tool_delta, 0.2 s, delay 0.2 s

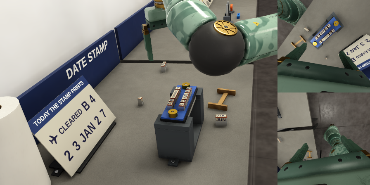R 551 172 1123, 1 100 0, 98 -1 -21, 110. L 52 266 712, 0 100 -1, -98 0 -21, 110. Base. Camera 535, -7 47 88, 99 14 0

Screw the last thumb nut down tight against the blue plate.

R500500500 L507512478500501500500 B500500500
